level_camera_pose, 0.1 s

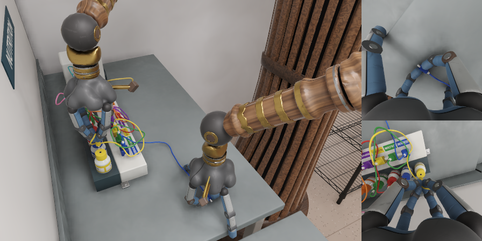R -233 517 577, -4 99 -10, -57 -10 -81, 0, tips 0 -10 178, 8 2 180, 0 9 180, -10 3 179. L 88 700 492, 0 100 1, -88 0 -47, 6, tips 0 13 161, 118 0 176, 1 -13 160, -134 -1 167. Base. Camera 1562, 0 63 78, 100 -1 0
R442629394496599490443490419000t500500500i500500500m500500500r500500500 L522675373500600501412500453006t500500500i500500500m500500500r500500500 B500500500

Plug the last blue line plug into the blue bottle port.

R442628394496599491443490419000t500519488i467498476m500468476r531497478 L522676373500600500412500453000t500483486i498500501m500525478r506501504
